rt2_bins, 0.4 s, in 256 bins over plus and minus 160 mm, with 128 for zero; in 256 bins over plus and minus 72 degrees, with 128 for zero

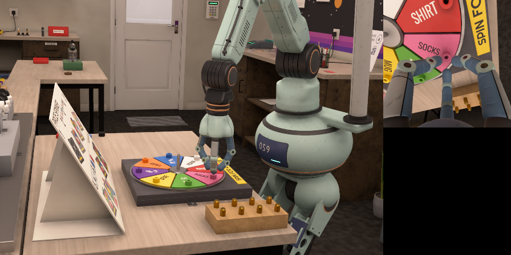R 427 155 74, -1 -1 -100, -33 95 0, 19, tips 0 -18 145, 15 8 145, -15 8 145. Base. Camera 1178 1100 500, -56 -79 -26, -82 57 5

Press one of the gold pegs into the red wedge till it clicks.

0 171 190 148 128 127 128 217 128 124 131 133 132 131 123 132 132 128 128 128
